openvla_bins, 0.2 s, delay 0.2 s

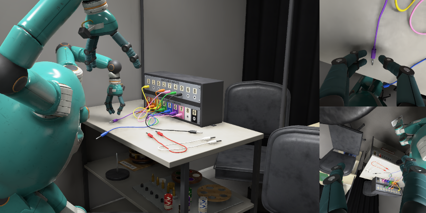R -128 -117 921, 21 85 49, -90 -3 43, 126, tips 0 -75 146, 12 74 147, -12 74 147. L -235 26 1777, -1 98 21, 86 12 -50, 26, tips 0 22 146, 12 -21 147, -12 -21 147. Base. Camera 490, 0 -97 -23

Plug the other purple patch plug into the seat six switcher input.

128 128 128 128 128 128 255 128 128 128 128 128 128 128 128 128 128 132 129 128 133 129 53 128 128 128 128 128 128 128 128 128 128 128 128
